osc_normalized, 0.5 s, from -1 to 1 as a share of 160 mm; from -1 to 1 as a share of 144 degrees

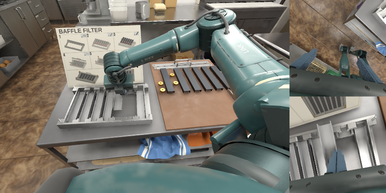R 528 -167 69, 32 -16 -94, -44 -90 0, 1. L 337 277 239, 0 1 -100, 0 -100 -1, 110. Base. Head -30 46. Camera 99 -40 490, 60 -35 -72, -50 -87 0

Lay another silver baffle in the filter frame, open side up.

[-0.102, 0.058, -0.092, -0.012, -0.022, 0.000, 0.99, 0.000, 0.000, 0.000, 0.000, 0.000, 0.000, -1.00, 0.000, 0.000, 0.000, 0.000, 0.000]
